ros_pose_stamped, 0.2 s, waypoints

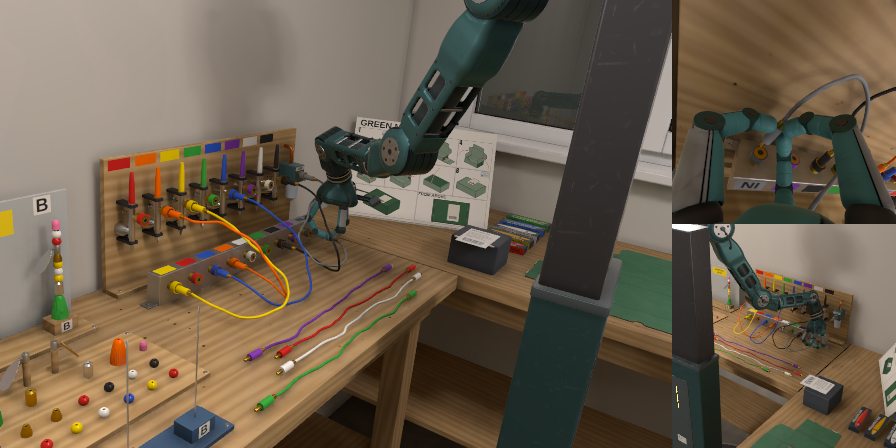R 459 -237 885, 4 18 -98, 11 98 18, 7, tips 0 -18 136, 6 3 135, -9 5 135. Base. Camera -167 1000 1403, 42 -85 -32, -88 -47 10
pose: {position: {x: 0.4592, y: -0.2371, z: 0.8853}, orientation: {x: 0.057, y: 0.994, z: 0.090, w: 0.017}}
gripper: {position: 0.0071}
thumb: {thumb_x: 0.0000, thumb_y: -0.0180, thumb_z: 0.1359}
index: {index_x: 0.0059, index_y: 0.0034, index_z: 0.1354}
middle: {middle_x: -0.0092, middle_y: 0.0053, middle_z: 0.1350}
base: {forward: 0.0000, left: 0.0000, turn_left: 0.000}

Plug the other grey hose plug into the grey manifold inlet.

pose: {position: {x: 0.4649, y: -0.2380, z: 0.8817}, orientation: {x: -0.009, y: 0.994, z: 0.103, w: 0.025}}
gripper: {position: 0.0000}
thumb: {thumb_x: 0.0000, thumb_y: -0.0074, thumb_z: 0.1304}
index: {index_x: -0.0038, index_y: -0.0024, index_z: 0.1260}
middle: {middle_x: -0.0008, middle_y: 0.0005, middle_z: 0.1273}
base: {forward: 0.0001, left: 0.0000, turn_left: 0.000}
